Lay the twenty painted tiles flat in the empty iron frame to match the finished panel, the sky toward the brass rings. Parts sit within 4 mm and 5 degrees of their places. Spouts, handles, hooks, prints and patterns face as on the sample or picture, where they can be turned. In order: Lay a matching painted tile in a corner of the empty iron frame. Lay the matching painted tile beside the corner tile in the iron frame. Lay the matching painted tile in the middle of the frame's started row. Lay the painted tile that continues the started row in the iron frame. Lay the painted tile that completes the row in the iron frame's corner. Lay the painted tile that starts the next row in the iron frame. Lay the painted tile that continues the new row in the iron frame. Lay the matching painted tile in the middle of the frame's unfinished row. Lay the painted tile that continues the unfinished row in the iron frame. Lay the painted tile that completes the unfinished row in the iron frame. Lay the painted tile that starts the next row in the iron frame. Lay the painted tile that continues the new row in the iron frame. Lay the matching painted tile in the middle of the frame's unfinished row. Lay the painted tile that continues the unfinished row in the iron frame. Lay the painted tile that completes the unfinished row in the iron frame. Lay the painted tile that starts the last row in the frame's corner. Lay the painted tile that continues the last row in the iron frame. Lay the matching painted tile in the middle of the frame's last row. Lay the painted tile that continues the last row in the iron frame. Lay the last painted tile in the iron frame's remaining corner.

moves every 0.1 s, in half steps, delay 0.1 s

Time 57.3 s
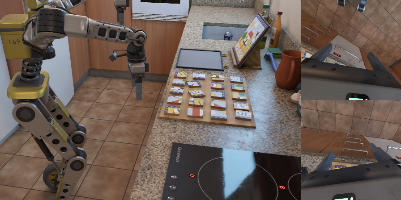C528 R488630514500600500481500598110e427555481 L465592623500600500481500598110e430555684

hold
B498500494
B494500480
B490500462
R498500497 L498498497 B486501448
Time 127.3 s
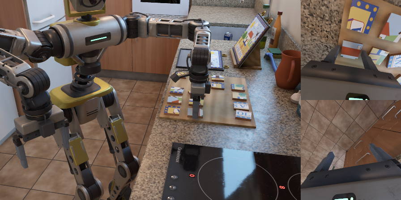C528 R431629415500600500572500569110e370555448 L543640495500600500514500599067e552583567

hold
hold
hold
L500492500500500500504
L500478500
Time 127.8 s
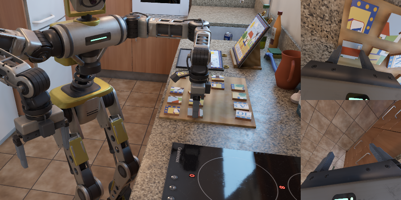C528 R431629415500600500572500569110e370555448 L543640495500600500514500599055e552583567

L502470506500496500500
L503472515500492500500
L508480541500476500500
L517486573498456501500
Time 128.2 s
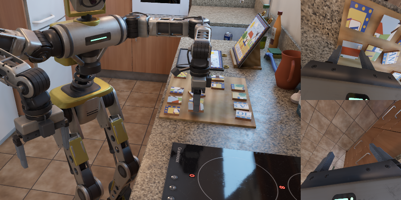C528 R431630415500600500572500569110e370555448 L544635497500600500509500600055e552581568

L524490602497440499500
L525494618497430499500
L527498624500426500500
L528500625500424500500
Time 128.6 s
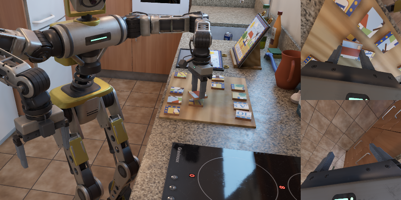C528 R431629415500600500572500569110e370555448 L549633521501600498462503592055e555580590

L528500625500424500500
L528500625500426500500
L529500627500426500500
L529500627499426498500
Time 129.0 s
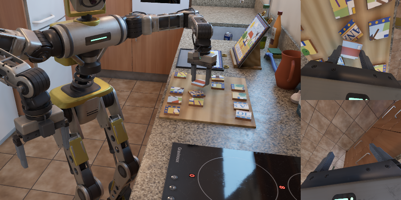C528 R431629415500600500572500569110e370555448 L556633548503600498417503556055e548582618

L528500625501426497500
L528500625502424499500
Re498500501 L528500625502424499500e423514575
L527500628501426497500e420518565
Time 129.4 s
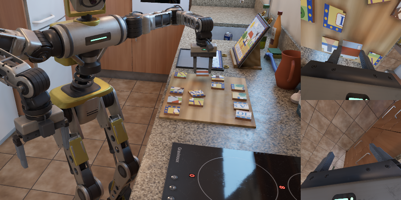C528 R431630415500600500572500569110e370555448 L562633577504600500400504501055e533584641

L528502625501426497500e426516551
L528502625502426499500
L526504627502426499500
L526506627503426498500
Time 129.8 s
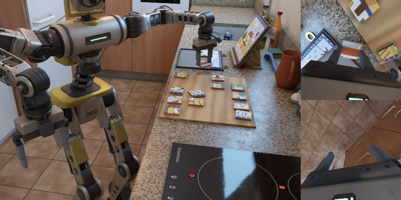C528 R431629415500600500572500569110e370555448 L568633605505600503416506446055e516587653

L528508625503426498500e459508518
L528510625503426498500e473506510
L524512613502434499500e483500507
L521510597502444499500e492498503
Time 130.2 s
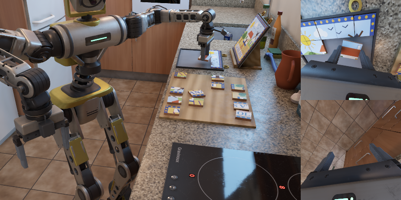C528 R431630415500600500572500569110e370556449 L574635633503600507458507409055e507588657

L515508569503460501500e502504499
L508506538503478501500e502504499
L506502513502492499500e500498500
L502500503502498499500
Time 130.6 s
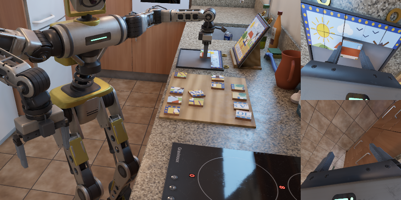C528 R431629415500600500572500569110e370555448 L577637646501600508483508402055e506588657

hold
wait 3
L502504499498500501500
L502510499
L500516500
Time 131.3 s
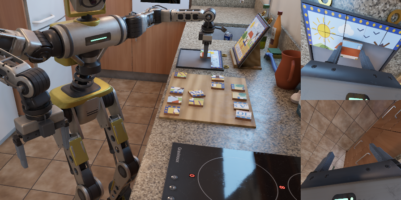C528 R431629415500600500572500569110e370555448 L577637646501600508484508402055e506588657

L500518500
L501512502
L504506502
L504504502
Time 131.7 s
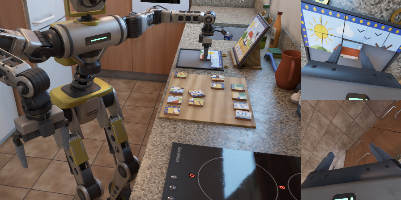C528 R431629415500600500572500569110e370555448 L577641646501600508484508402055e506588657

hold
hold
hold
L500500500500500500512
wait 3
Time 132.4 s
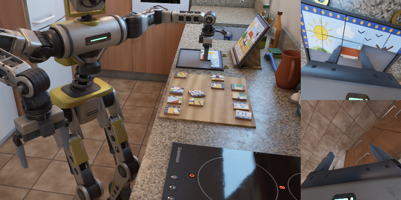C528 R431629415500600500572500569110e370555448 L578641646501600508484508402055e506588657

hold
hold
L500490500
L499474498
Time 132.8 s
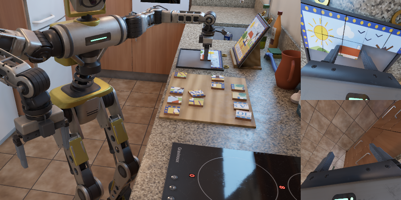C528 R431629415500600500572500569110e370555448 L578641646501600508484508402067e506588657

L495466484500506500500
L486468464498514501500
L474476436498522501500e494508502
L462482406498532501500e494510502
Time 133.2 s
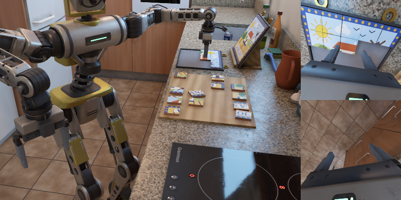C528 R431629415500600500572500569110e370555448 L576635643501600507479507403067e506587657

L456488386498540501500e502504499
L452494376498544501500e514498496
L451500374497544502500e528500488
L449502373497544502500e541500482
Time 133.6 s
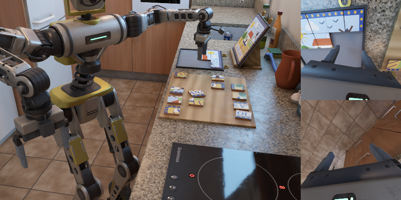C528 R431630415500600500572500569110e370555448 L567632619503600506452507413067e507588657

L449500373497544502500e552494477
L448502374498544504500
L449500373497544502500
L449500373497544502500
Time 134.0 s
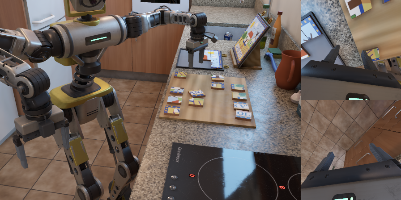C528 R431630415500600500572500569110e370555448 L555632591503600504426505433067e518587652

L449502373498544504500
L451504374498544504500
L449506373497544502500
L449506373498544501500e579486376
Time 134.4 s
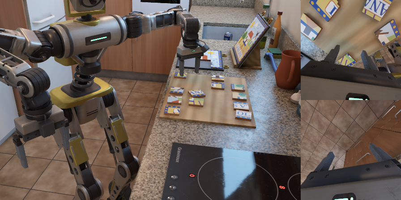C528 R431629415500600500572500569110e370555448 L544632564502600502408503462067e538583635

L451508374499544503500e565484363
L452510376498542504500e548488363
L453512385498540504500
L460510404498534501500
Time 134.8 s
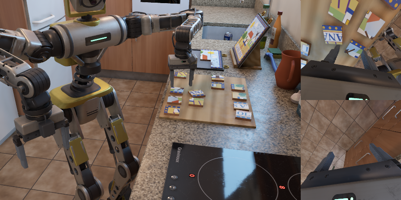C528 R431630415500600500572500569110e370555448 L533634536501600501400501494067e553580605

L473508429498524501500
L485506459498514501500
L496504483
L499502496
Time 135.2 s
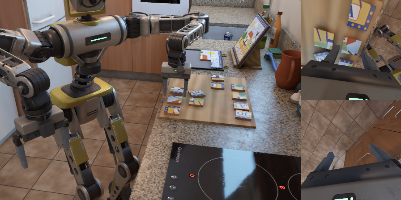C528 R431630415500600500572500569110e370555448 L526636521500600501401500514067e555581586

hold
hold
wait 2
L503510501
L503520501
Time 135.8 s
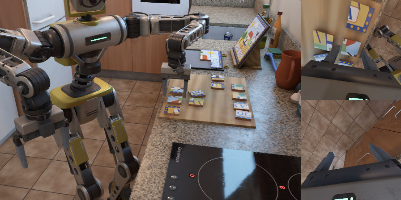C528 R431629415500600500572500569110e370555448 L526636520500600500401500514067e555581586

L502520499
L502516499
hold
hold
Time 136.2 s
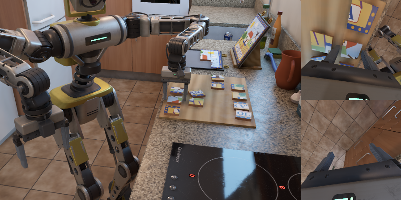C528 R431629415500600500572500569110e370555448 L526640520500600500401500514067e555583586

hold
L500500500500500500481
hold
hold
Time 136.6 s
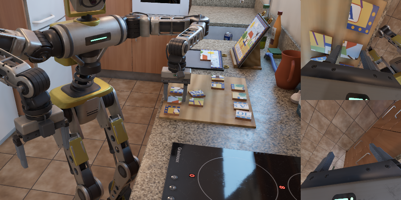C528 R431629415500600500572500569110e370555448 L526641520500600500401500514055e555583586

hold
L500492500
L500478500
L501470504500498500504
L504472509500492500500
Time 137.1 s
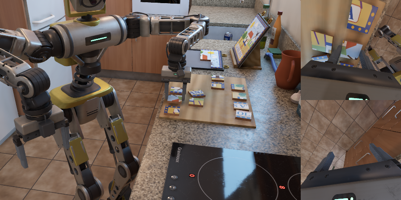C528 R431629415500600500572500569110e370555448 L526638520500600500401500514055e555582586

L513478530498476501500
L523484557499456503500
L532490577501440502500
L536496587501430502500
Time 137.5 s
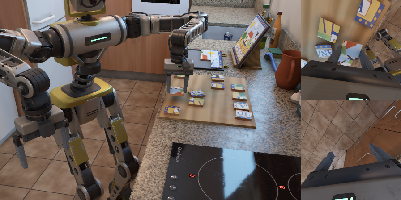C528 R431630415500600500572500569110e370555448 L529633527499600499400499495055e555580595

L537498593499426503500
L538500594499426503500
L538500594501426502500
L539500592501426502500
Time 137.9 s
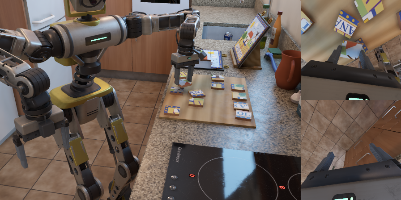C528 R431629415500600500572500569110e370555448 L538633547498600498418497443055e548582620

L539500592500426500500
L538500594500426500500
L540500593498426501500e423512572
L542500592498426501500e425516561
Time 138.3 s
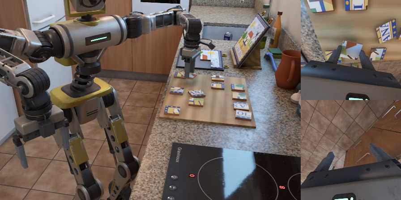C528 R431629415500600500572500569110e370555448 L546633568498600497463496407055e533584640

L539500592500426500500e431516548
L539500592499426498500
L540500593499426498500
L541502595500424500500
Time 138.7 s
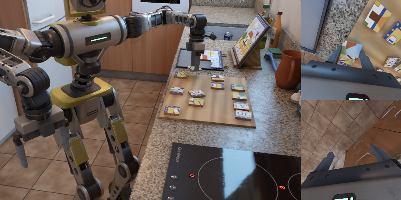C528 R431629415500600500572500569110e370555448 L555633588501600494520494402055e517587652

L540504593500426500500e452506522
L540506593499426498500e459512515
L540508593499426498500e469506511
L540512593501426497500e477500508
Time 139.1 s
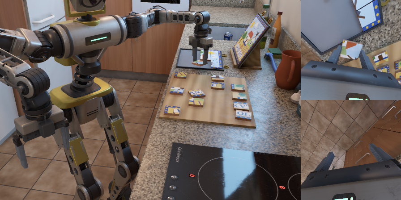C528 R431629415500600500572500569110e370555448 L564634609504600495570493429055e506588657

L535510585501434497500e486502504
L530508571501444497500e494500502
L523508552502460499500e500502500
L513506527500478500500
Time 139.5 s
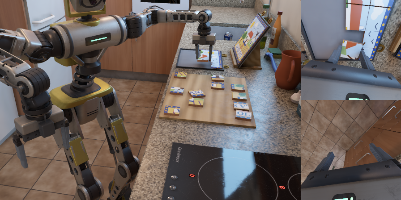C528 R431629415500600500572500569110e370556449 L572636628508600498596492473055e502589659

L505502511500490500500
hold
hold
hold
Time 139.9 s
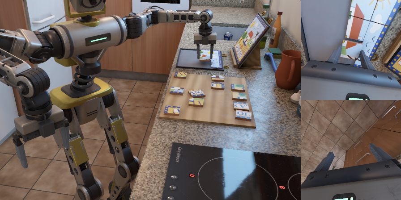C528 R431629415500600500572500569110e370556449 L574637632508600499598492484055e503589659

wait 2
L503506501499500498500
L503512501
L503516501
L500516500
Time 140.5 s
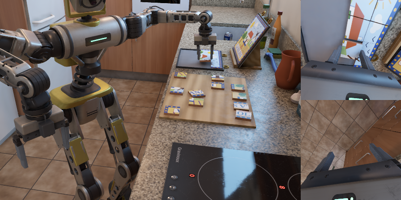C528 R431629415500600500572500569110e370556449 L574638632509600498598491484055e502589659

L501512502
L502508503
L504504502
hold
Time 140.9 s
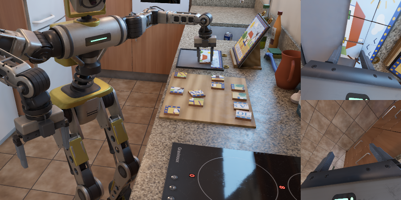C528 R431629415500600500572500569110e370556449 L575641633508600498598491484055e502589659

hold
hold
L500500500499500498512
hold
hold
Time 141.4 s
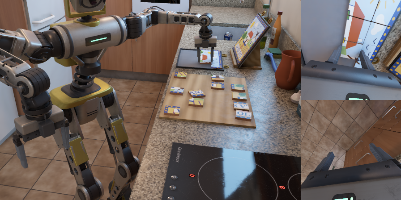C528 R431629415500600500572500569110e370556449 L575641633509600498598491484060e502589659

hold
L500490500
L500474500
L494466487501506502500
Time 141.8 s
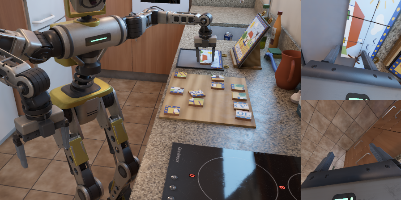C528 R431629415500600500572500569110e370556449 L575640633509600498598490484067e502589659

L482468466501516502500
L469476439501530502500e502504499
L458482411501544502500e508506497
L450488392501554502500e520496494
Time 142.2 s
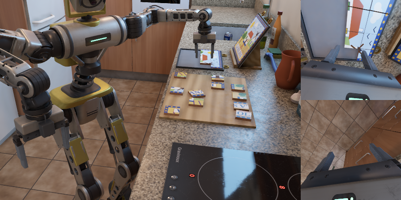C528 R431629415500600500572500569110e370555449 L571634625508600497595492471067e503588659

L444494386502558503500e531496489
L443498384502558503500e542498484
L444500383501558504500e555494478
L442502383501558504500
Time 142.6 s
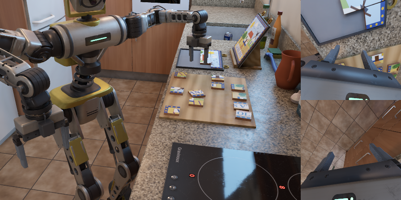C528 R431629415500600500572500569110e370555448 L559632601505600496575494434067e509588656

L442502383502560503500
L443506384504560502500
L444508386501558502500
L444510386501556502500
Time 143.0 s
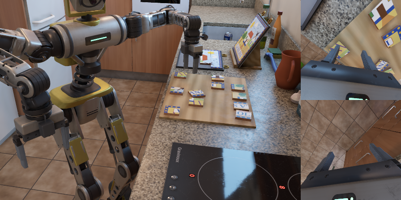C528 R431629415500600500572500569110e370555448 L546633575502600498538497408067e527585646

L446510385503556501500
L449510394503552501500
Re498500501 L459510412501544502500e555488394
L471508438500532500500
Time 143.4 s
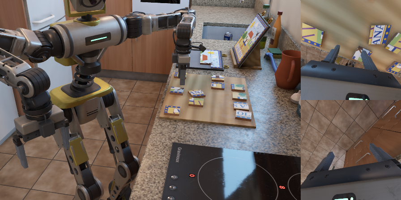C528 R431630415500600500572500569110e370555448 L534635550500600500496500400067e547583622

L484504465500518500500
L493504486498508501500
L499502496
hold
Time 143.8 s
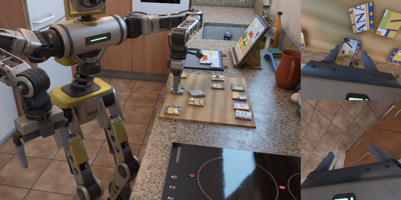C528 R431629415500600500572500569110e370555449 L530636541500600500480500402067e551581610

hold
L500500500
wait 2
L503510501
L503518501502500499500
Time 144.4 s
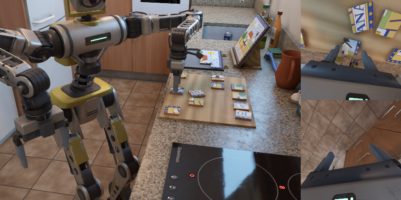C528 R431629415500600500572500569110e370555448 L530637541500600500480500402067e551581610

L503518501
L502514499
L500508500
hold
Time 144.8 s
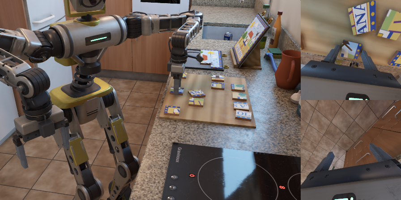C528 R431629415500600500572500569110e370555448 L530640541500600500480500402067e552583610

hold
L500500500500500500481
hold
hold
hold
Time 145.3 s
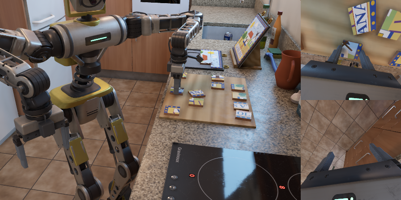C528 R431629415500600500572500569110e370555448 L530640541500600500480500402055e552583610

L500498500
L500486500
L501474502500500500504
L504472509
L510476519
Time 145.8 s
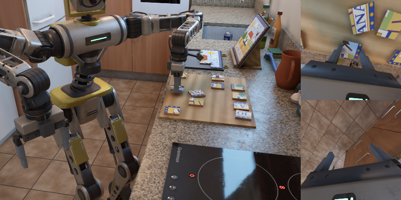C528 R431629415500600500572500569110e370555448 L530637541500600500480500402055e551582610

L525482546500498500500
L540486574502498499500
L547492593
L552498600503498501500
